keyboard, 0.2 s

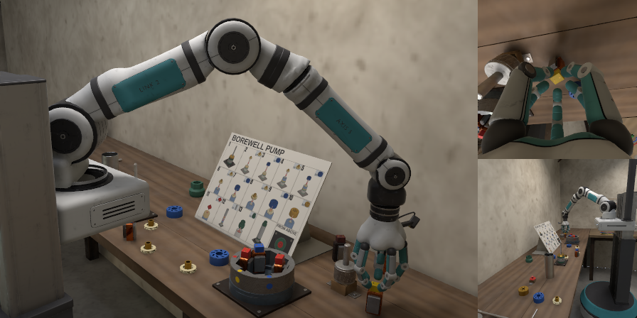R 314 554 975, 0 100 0, -40 0 -92, 31, tips 0 -23 146, 23 -8 147, 14 19 147, -14 20 146, -23 -7 147. Base. Camera 638, 1 28 96, 100 -2 0

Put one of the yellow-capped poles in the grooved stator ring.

> f9 x13 thumb 0 2 0 index -1 1 0 middle -1 -1 0 ring 4 -5 0 little 1 0 0
